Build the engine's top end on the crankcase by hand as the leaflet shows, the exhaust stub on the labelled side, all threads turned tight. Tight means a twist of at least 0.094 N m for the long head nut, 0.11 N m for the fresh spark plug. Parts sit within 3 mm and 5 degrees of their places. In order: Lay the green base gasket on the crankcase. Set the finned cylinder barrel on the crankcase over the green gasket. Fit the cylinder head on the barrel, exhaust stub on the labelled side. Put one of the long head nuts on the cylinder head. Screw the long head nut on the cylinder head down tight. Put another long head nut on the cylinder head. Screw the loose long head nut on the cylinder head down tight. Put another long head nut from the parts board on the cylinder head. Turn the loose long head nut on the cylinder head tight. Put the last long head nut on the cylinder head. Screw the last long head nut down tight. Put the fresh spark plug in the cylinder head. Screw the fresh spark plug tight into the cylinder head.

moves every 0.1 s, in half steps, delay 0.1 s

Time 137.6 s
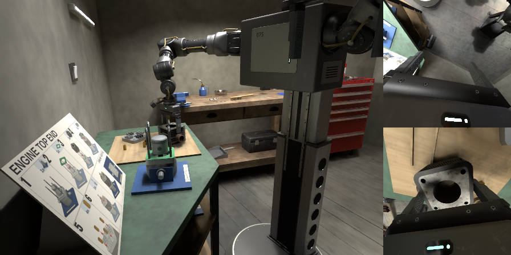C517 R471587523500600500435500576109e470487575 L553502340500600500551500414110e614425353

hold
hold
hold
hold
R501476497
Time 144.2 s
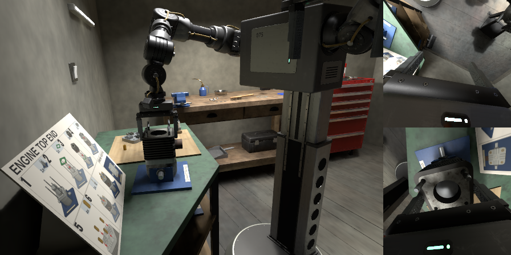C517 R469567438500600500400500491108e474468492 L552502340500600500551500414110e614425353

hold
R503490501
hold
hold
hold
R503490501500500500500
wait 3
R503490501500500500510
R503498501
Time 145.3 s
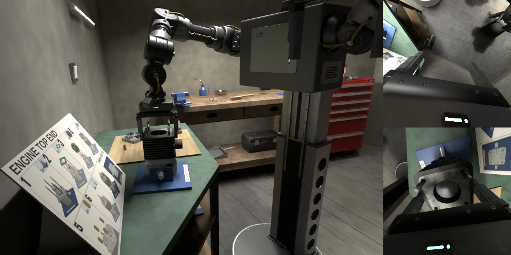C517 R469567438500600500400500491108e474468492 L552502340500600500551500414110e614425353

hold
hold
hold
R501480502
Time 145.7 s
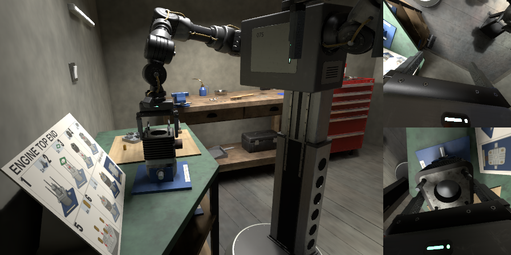C517 R469567438499600500400499491110e474468492 L553502340500600500551500414110e614425353

R500452504
R498420507
R494406517499504498500
R480424547499510498500
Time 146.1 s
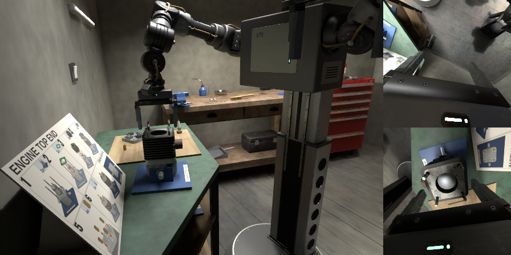C517 R469554439499600500400499491110e475462495 L553502340500600500551500414110e614425353

R465460576500514500500
R456490595500518500500
R453512600502520499500
R453528598502520499500
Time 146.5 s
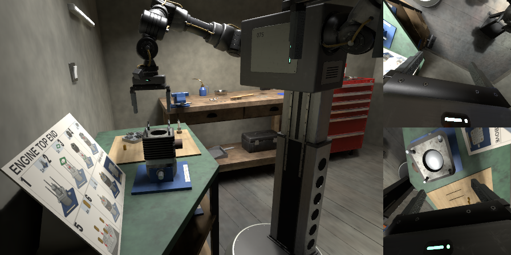C517 R461547455500600499400500503110e471455510 L553502340500600500551500414110e614425353

R457538592500518500500e479520577
R459544591500518500500e482524576
R459546591500518500500e486528574
R458548590500518500500e487536572
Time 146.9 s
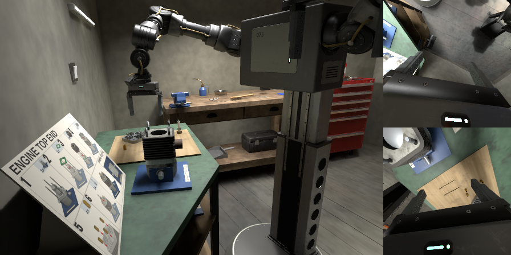C517 R451555475500600500401500516110e466459528 L553502340500600500551500414110e614425353

R457548592500520500500e489548575
R457548592500518500500e492548574
R459548591500518500500
R458546590500518500500
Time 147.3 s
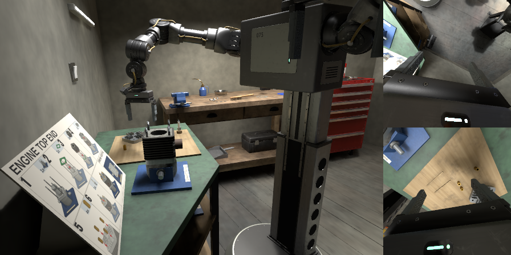C517 R442566495500600499405500530110e463468544 L553502340500600500551500414110e614425353

R460546589500518500500e504546559
R460544589501518502500e506546560
R459546591501518502500
R459548591500518500500
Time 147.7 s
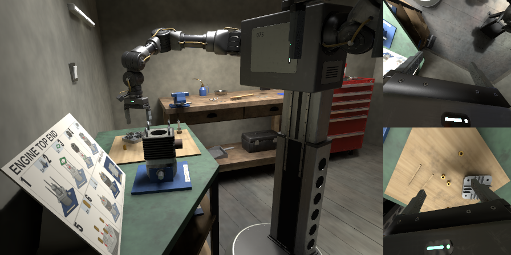C517 R432576515500600500410500543110e464477557 L553502340500600500551500414110e614425353

R458548590500518500500
R458546590501518502500e509540533
R461544586501516502500e507542528
R471542563500512500500
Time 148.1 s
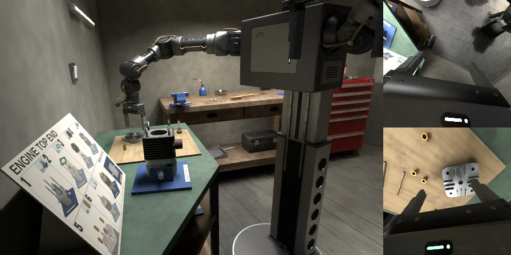C517 R423587534500600500416500555110e466485565 L553502340500600500551500414110e614425353

R480536538500508500500
R491522516
R499506503501502502500
R502498499
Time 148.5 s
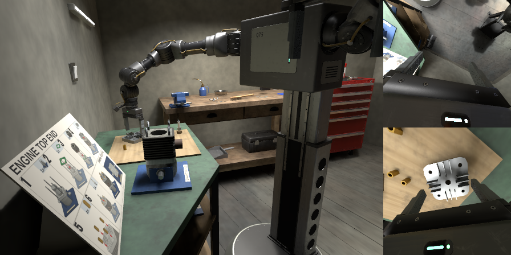C517 R419593542501600500419501559110e466491566 L553502340500600500551500414110e614425353

hold
hold
hold
R497502499
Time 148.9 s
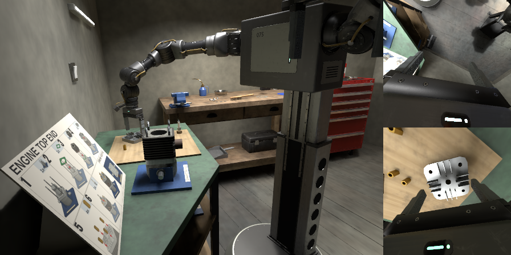C517 R420593542500600500419500559110e466491567 L553502340500600500551500414110e614425353

R497502497
hold
hold
hold
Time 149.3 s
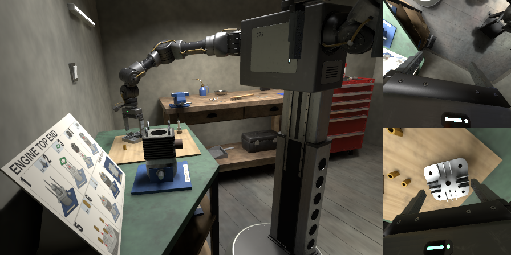C517 R419593541500600500419500559110e466491566 L553502340500600500551500414110e614425353

hold
R499504503
R497508503
R496510501
R498510501
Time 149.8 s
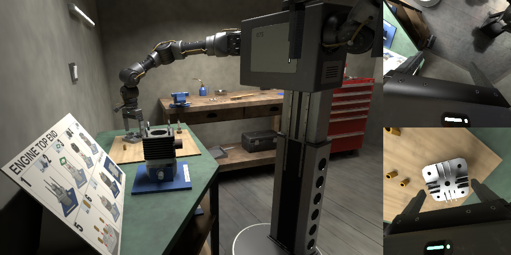C517 R419594542500600500419500559110e466492566 L553502340500600500551500414110e614425353

R500510500
R500510500
R500510500
R500510500
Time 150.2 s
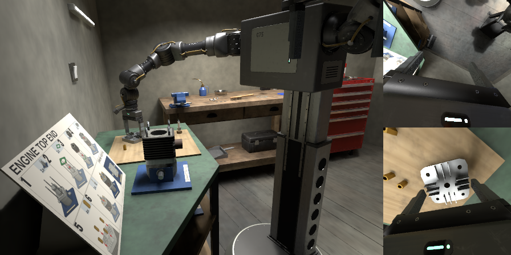C517 R419597542500600500419500559110e466494565 L553502340500600500551500414110e614425353

R500512500
R500510500
R500506500
hold
